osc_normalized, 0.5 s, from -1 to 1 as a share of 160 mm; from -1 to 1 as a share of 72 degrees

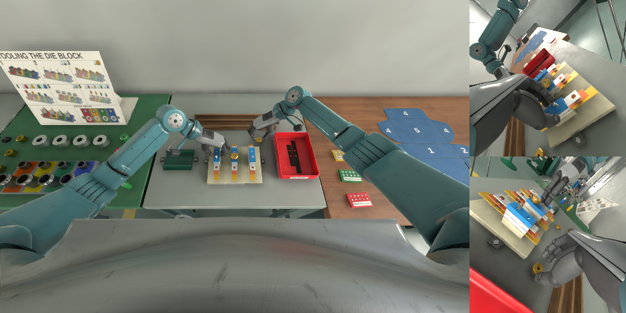R 516 -111 42, 0 0 -100, 0 100 0, 32, tips 14 23 125, 24 71 125, 7 70 126. L 410 71 78, 2 -1 -100, -6 100 -1, 27, tips 15 -26 125, 24 -67 126, 7 -69 125. Base. Head 0 62. Camera 112 0 609, 47 0 -88, 0 -100 0

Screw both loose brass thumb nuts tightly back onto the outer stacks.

[0.000, 0.000, 0.000, 0.000, 0.000, 0.000, 0.32, 0.000, 0.000, 0.000, 0.000, 0.000, 0.000, 0.000, 0.000, 0.000, 0.304, 0.116, 0.160, 0.006, 0.012, 0.140, 0.30, 0.000, 0.009, 0.000, 0.000, -0.012, 0.000, 0.000, -0.007, 0.000, 0.000, 0.000, 0.000, 0.000, 0.000]
